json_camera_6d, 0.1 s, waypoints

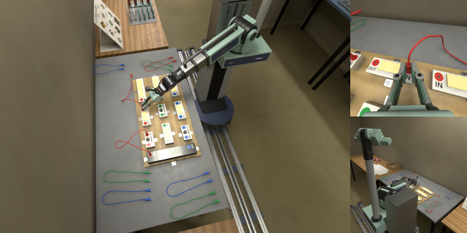R -202 -68 1238, -73 62 28, -46 -76 46, 12. Base. Camera 1096, 0 -52 -86
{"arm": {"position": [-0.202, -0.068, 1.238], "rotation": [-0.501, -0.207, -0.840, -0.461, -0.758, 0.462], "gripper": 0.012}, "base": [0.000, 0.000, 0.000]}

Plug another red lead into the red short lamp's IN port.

{"arm": {"position": [-0.202, -0.061, 1.251], "rotation": [-0.506, -0.204, -0.838, -0.461, -0.758, 0.462], "gripper": 0.000}, "base": [0.000, 0.000, 0.000]}
